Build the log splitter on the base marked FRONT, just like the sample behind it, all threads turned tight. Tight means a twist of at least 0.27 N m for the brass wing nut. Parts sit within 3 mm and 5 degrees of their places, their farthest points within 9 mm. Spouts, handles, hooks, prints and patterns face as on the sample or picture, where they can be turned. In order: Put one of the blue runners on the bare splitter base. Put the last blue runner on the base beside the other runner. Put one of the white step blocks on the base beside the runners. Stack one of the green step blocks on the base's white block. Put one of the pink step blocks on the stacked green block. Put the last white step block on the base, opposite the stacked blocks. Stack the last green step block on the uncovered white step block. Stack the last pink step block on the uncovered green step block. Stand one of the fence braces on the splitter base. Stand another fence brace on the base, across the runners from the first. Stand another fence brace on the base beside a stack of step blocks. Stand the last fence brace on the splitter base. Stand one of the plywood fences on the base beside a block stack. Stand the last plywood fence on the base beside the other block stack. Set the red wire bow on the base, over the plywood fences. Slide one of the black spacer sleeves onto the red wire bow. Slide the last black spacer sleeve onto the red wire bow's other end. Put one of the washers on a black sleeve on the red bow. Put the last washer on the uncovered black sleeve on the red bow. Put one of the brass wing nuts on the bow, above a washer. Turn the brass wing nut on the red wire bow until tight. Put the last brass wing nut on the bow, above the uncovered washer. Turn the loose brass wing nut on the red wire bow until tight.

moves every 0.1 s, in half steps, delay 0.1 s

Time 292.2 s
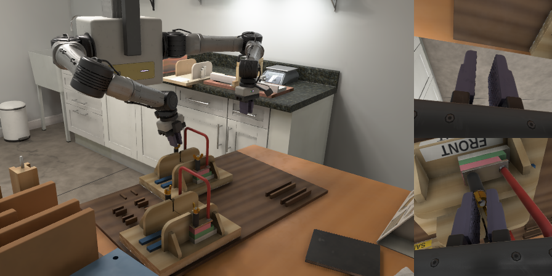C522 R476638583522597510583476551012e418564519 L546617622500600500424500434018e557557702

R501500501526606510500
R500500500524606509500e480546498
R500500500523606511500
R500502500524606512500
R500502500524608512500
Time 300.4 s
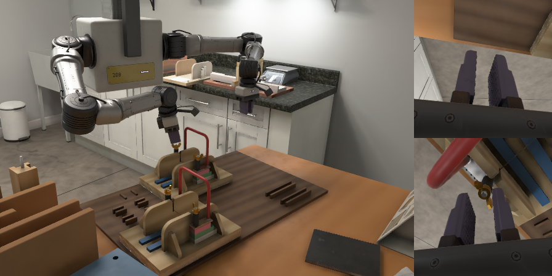C522 R473631580521597510513508401023e405587518 L546617622500600500424500434018e557556702

R437440430495498512540
R431442425495500512540
R431444425495500512533
R428444425495500512500
R429444423493500513500
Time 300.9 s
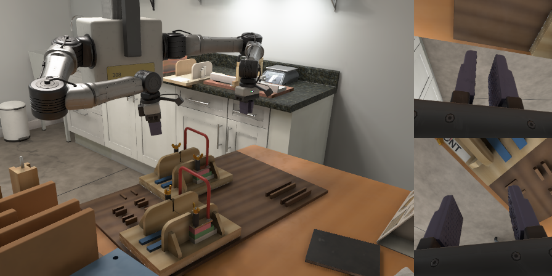C522 R455615560511599506513504401064e384572509 L546617622500600500424500434018e557556702

R429446423493500513500e412444486
R431448425495498512500
R435454431495500512500
R450476448496500510500
R469496466
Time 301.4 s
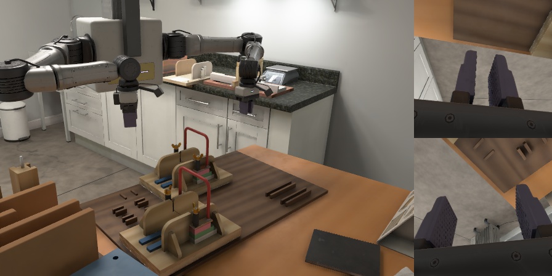C522 R438603542501600501513501401070e363561508 L546617622500600500424500434018e557556702

R485506484500500503500
hold
hold
hold
hold
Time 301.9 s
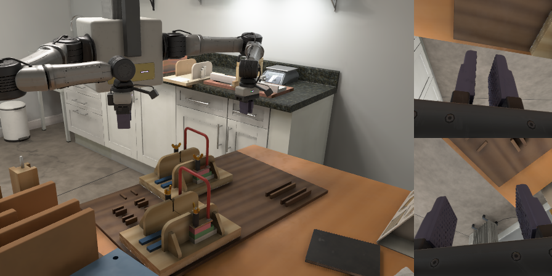C522 R436604540500600501513501401070e361562508 L546617622500600500424500434018e557556702

hold
hold
hold
hold
hold
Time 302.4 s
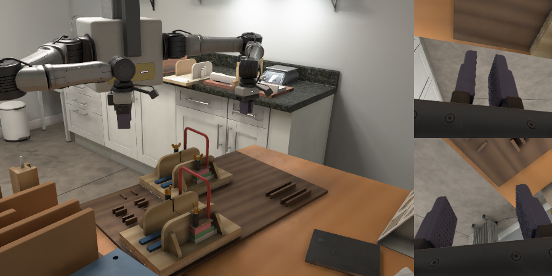C522 R436604540500600501513501401070e361562508 L546617622500600500424500434018e557556702

done
